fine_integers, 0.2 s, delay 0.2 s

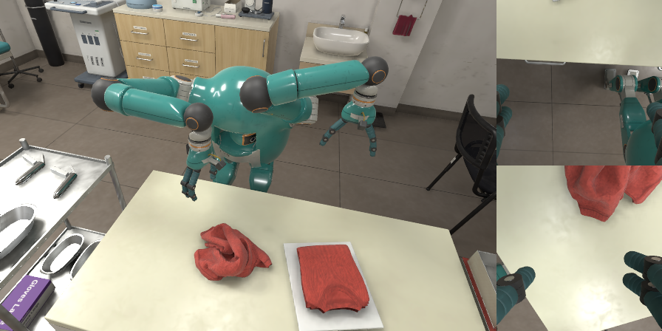R 457 -21 925, 0 -1 -100, 94 -33 0, 85, tips 0 -52 146, 12 50 147, -12 50 147. L 274 386 1029, 0 0 -100, 0 -100 0, 126, tips 0 75 145, 12 -74 147, -12 -74 147. Base. Camera 1054 224 1545, -75 -14 -64, -22 97 5
45738,-2089,92456,25549,18161,-125,8520,0,-5181,14594,1151,5049,14662,-1152,5048,14662,27354,38577,102894,-31400,-2,4,12610,0,7511,14546,1151,-7408,14653,-1152,-7408,14653,0,0,0

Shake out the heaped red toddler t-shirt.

47977,32,91094,27816,14385,-101,8059,0,-5041,14596,1152,4775,14660,-1152,4774,14660,27352,38578,102897,-31404,-2,3,12610,0,7511,14546,1152,-7408,14653,-1152,-7408,14653,0,1,0
